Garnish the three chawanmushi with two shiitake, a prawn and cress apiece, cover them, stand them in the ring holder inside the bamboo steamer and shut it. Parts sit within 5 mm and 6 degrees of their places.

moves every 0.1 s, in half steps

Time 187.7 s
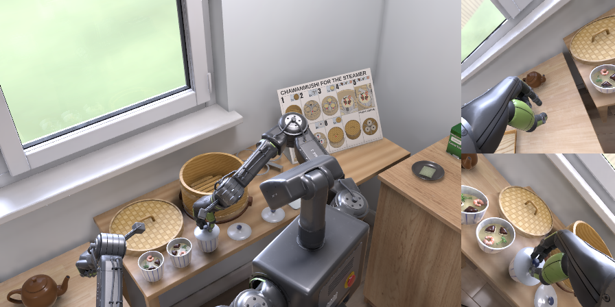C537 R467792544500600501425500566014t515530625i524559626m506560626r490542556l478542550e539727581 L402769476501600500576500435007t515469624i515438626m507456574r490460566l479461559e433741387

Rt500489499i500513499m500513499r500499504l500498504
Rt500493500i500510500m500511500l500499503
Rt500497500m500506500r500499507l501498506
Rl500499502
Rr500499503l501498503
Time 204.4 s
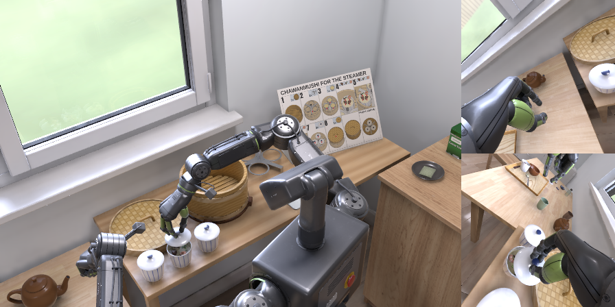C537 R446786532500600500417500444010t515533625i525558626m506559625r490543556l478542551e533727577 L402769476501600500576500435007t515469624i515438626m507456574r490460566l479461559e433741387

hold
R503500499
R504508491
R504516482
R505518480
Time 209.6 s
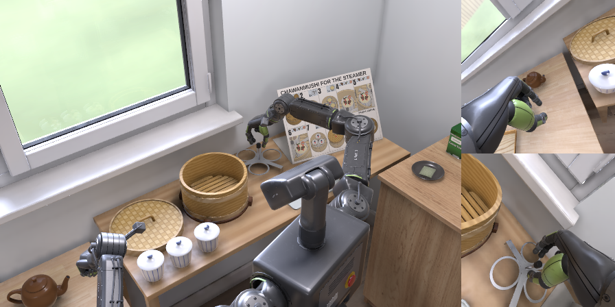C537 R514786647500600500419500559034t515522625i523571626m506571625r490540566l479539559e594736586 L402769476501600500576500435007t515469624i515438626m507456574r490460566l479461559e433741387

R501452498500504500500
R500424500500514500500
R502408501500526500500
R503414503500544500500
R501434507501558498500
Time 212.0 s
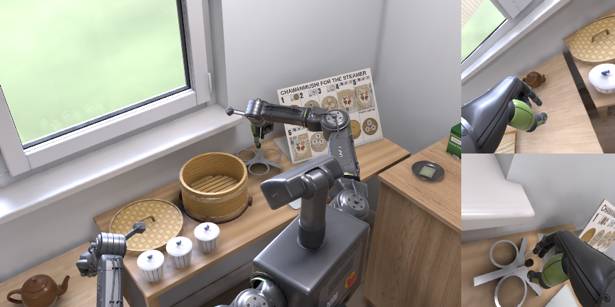C537 R515786652500600500527500596034t515522625i523571626m506571625r490540566l479539559e575731589 L402769476501600500576500435007t515469624i515438626m507456574r490460566l479461559e433741387

R501512503
R501526507
R501532507
R501526503t500507500i500494500m500495500
R501514498
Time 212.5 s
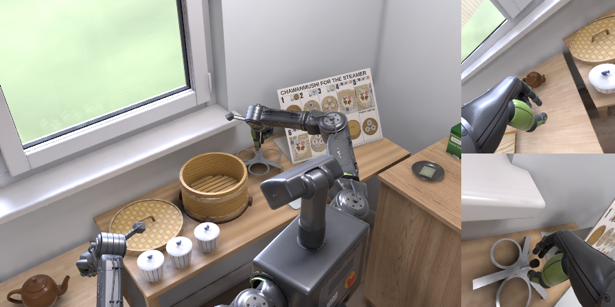C537 R515793654500600500527500596028t515525625i524569626m506569625r490540566l479539559e574734589 L402769476501600500576500435007t515469624i515438626m507456574r490460566l479461559e433741387

Rt500507500i500494500m500495500
R501498498t500506500i500494500m500495500
Rt500505500i500494500m500495500
Rt500506500i500494500m500495500
Rt500501500i500494500m500495500
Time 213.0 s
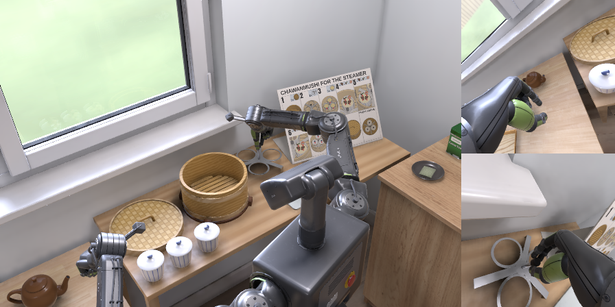C537 R515793653500600500527500596013t515532625i524560626m506561625r490540566l479539559e574734589 L402769476501600500576500435007t515469624i515438626m507456574r490460566l479461559e433741387

Rt500499499i500494500m500495500
Ri500498499m500494500
Rt501509498i499496499m500498499
Rt502519495i499494497m499496497r500500498l500501498
Rt502522493i498492497m499495496r500500497l501500497
Rt502520494i498491497l501501497
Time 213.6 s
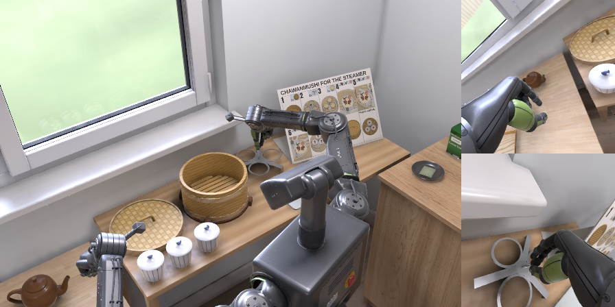C537 R515793653500600500527500596009t515534624i524558626m506558625r490541564l479539558e574734589 L402769476501600500576500435007t515469624i515438626m507456574r490460566l479461559e433741387

Rt502517495m500493497r500500497l501501498
R503494499r500500497l501501498
R507480494i498490496l500500498
R511460485t502517494r500500497l500500498
R515432476t502519493i498488495m500491496l500500498e524472491
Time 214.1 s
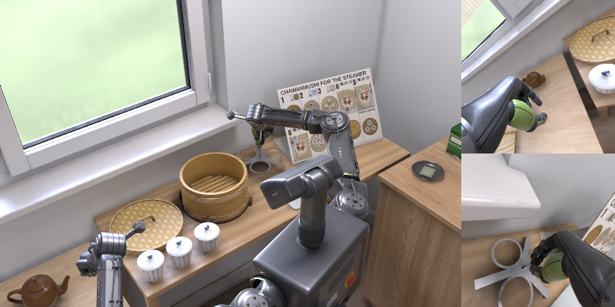C537 R516789652500600500527500596009t515534625i524558626m506559625r490540560l479540554e576733589 L402769477501600500576500435007t515469624i515438626m507456574r490460566l479461559e433741387

R519412467t502521492m500490495r500501497l500501498e530464487
R524396462t503523491i497487495m499489495l500501498e533466486
R525392459498498499500r500501498e531468485
R514392454498488499500l500501499e527468484
R500396447498478499500r499501499e520468485
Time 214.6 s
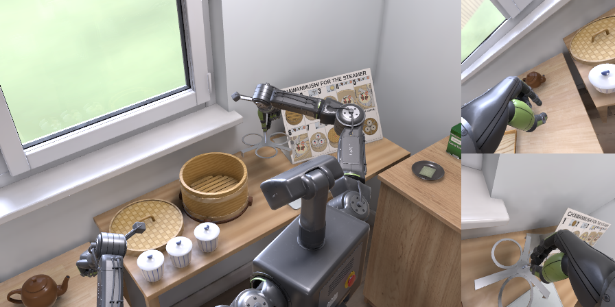C537 R522763642500600500524500597008t514535624i524557626m505558625r490541557l478541551e585724585 L402769476501600500576500435007t515469624i515438626m507456574r490460566l479461559e433741387

R481410445500466500500e515474487
R466432445500456500500e507480490
R457452450500452500500e501486494
R453464454500452500500
R450474460500452500500
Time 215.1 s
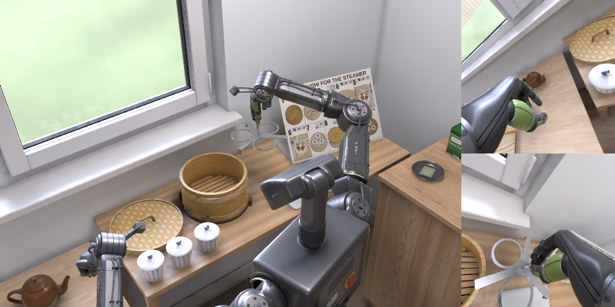C537 R512746628500600500484500599008t514535624i524557626m505558625r490542557l478542551e587719583 L402769476501600500576500435007t515469624i515438626m507456574r490460566l479461559e433741387

R449482462500452500500
R451486463499452502500
R449486462499452502500
R449484462499454502500e485494500
R449484462499454502500e480492500
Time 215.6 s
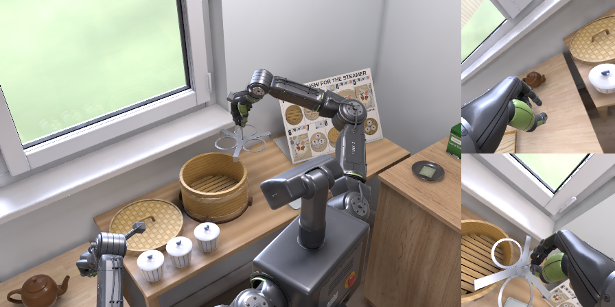C537 R498743618501600499442501582008t514535624i524557626m505558625r490542557l478542551e583718583 L402769476501600500576500435007t515469624i515438626m507456574r490460566l479461559e433741387

R451484463501452503500e478496501
R451486463502452501500
R451488463500454500500
R448490464499454502500
R448500464499452502500
